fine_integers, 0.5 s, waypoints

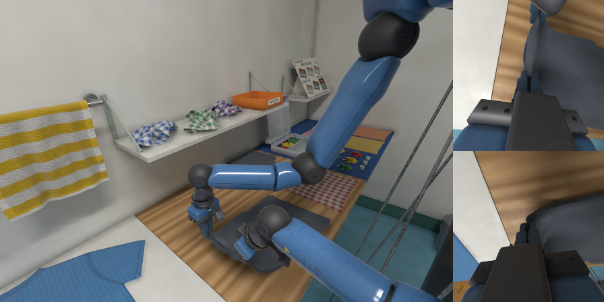R 548 -117 868, 3 -2 -100, -53 -85 0, 8. L 431 -46 873, 44 -31 -84, -52 -85 4, 10. Base. Camera 348 402 1408, 19 -89 -41, -98 -18 -6
54753,-11690,86846,30081,-8596,496,759,43127,-4601,87320,27401,-7588,7800,952,0,0,0

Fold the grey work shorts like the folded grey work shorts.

52720,-14830,92196,30603,-8910,2180,733,41059,-7625,92860,27035,-7760,9669,559,21,-3,-1
